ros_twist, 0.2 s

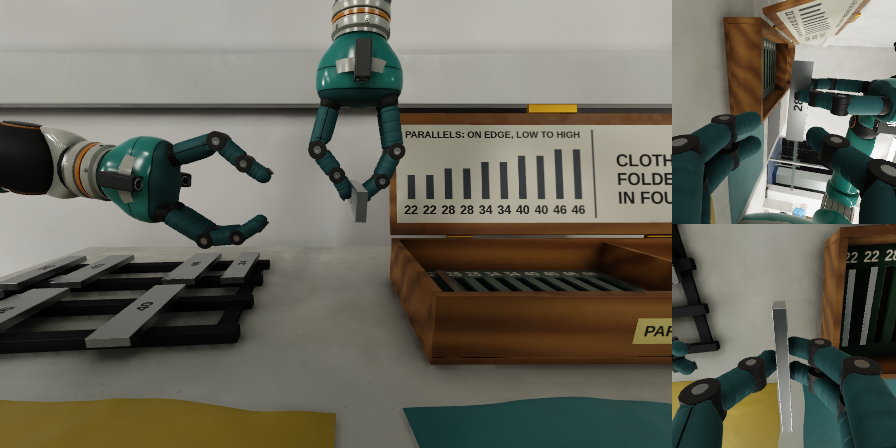R 515 -23 160, 0 1 -100, 0 -100 -1, 3, tips 0 -12 145, 12 9 146, -12 9 146. L 501 89 148, 2 -98 -18, 0 -18 98, 37, tips 0 27 145, 12 -27 146, -12 -27 147. Base. Head 0 12. Camera 198 0 184, 98 0 -21, 0 -100 0

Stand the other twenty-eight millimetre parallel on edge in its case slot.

right_twist: {linear: {x: 0.009, y: -0.062, z: -0.013}, angular: {x: 0.00, y: 0.00, z: 0.00}}
right_gripper: {position: 0.000}
right_thumb: {thumb_x: 0.000, thumb_y: 0.000, thumb_z: 0.000}
right_index: {index_x: 0.000, index_y: 0.000, index_z: 0.000}
right_middle: {middle_x: 0.000, middle_y: 0.000, middle_z: 0.000}
left_twist: {linear: {x: 0.042, y: 0.147, z: -0.011}, angular: {x: 0.61, y: 0.04, z: 0.03}}
left_gripper: {position: 0.037}
left_thumb: {thumb_x: 0.000, thumb_y: 0.000, thumb_z: 0.000}
left_index: {index_x: 0.000, index_y: 0.000, index_z: 0.000}
left_middle: {middle_x: 0.000, middle_y: 0.000, middle_z: 0.000}
cmd_vel: {linear: {x: 0.000, y: 0.000}, angular: {z: 0.00}}
head: {pan: 0.00, tilt: 0.00}
